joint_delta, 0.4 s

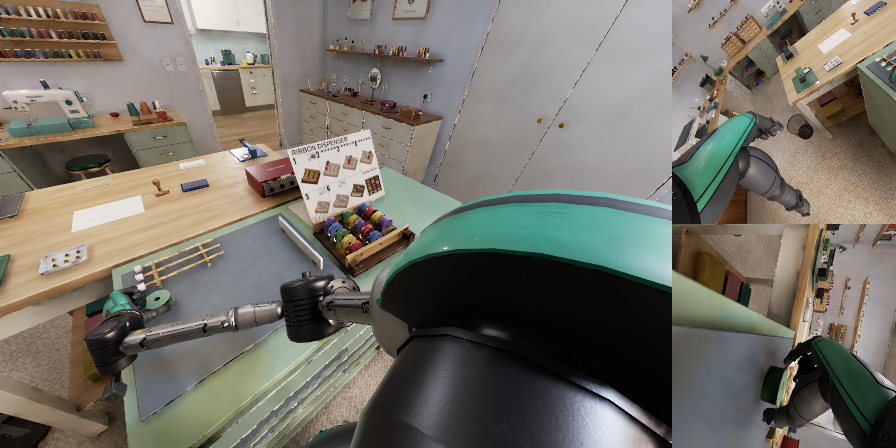R joints 48 1 -67 62 -20 -65 17, 634 -3 32, 47 -64 -60, 80 59 0, 46, tips 15 5 125, 15 89 125, 7 44 74, -10 41 66, -21 39 59. L joints -14 86 62 107 90 -98 14, 396 451 455, 0 0 -100, -100 0 0, 96, tips 15 12 123, 21 -106 124, 4 -106 125, -13 -107 122, -28 -104 102. Torso joints 343. Base. Head -48 37. Camera 102 -64 562, 50 -59 -63, -74 -67 4

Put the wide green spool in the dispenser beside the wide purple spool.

R504500491493505505508499t500500500i500499500m500500500r500500501l500500500 B500500500
